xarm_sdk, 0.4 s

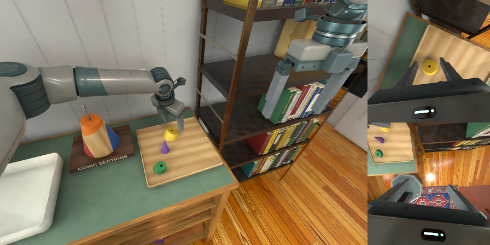R 466 -339 309, 0 -1 -100, 0 -100 1, 128. L 720 -49 63, 24 -16 -96, -69 -72 -6, 73. Base. Camera 165 -14 577, 73 -10 -67, -14 -99 0
right.set_servo_cartesian([465.6, -338.5, 309.4, 179.7, 0.0, -0.2])
right.set_gripper_position(850)
left.set_servo_cartesian([719.6, -49.0, 63.2, -176.4, -16.5, -45.1])
left.set_gripper_position(488)
base.move(0.0, 0.0, 0.0)

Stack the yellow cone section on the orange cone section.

right.set_servo_cartesian([465.6, -338.4, 309.4, 179.6, 0.0, -0.2])
left.set_servo_cartesian([714.5, -41.0, 26.9, -176.4, -16.5, -45.0])
base.move(0.0, -0.1, 0.0)
